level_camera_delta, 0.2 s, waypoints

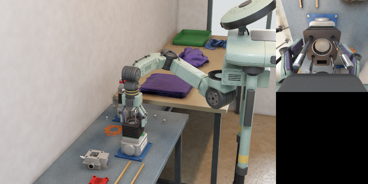R -48 831 1538, 0 100 0, -94 0 34, 98. Base. Camera 992, -1 40 92, 100 3 0

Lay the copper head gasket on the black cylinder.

R500490500500501499500 B500500501
